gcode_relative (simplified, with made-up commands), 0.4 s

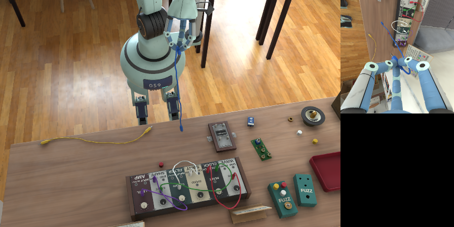R 362 23 512, 41 -18 -89, 82 -35 45, 5, tips 0 -9 144, 11 4 145, -10 3 145. Base. Camera 1114 -157 1199, -58 12 -80, 19 98 1

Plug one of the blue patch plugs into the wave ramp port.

G91 G1 X11.0 Y10.7 Z-103.5 A-0.4 B-0.9 C-0.1 S0.0
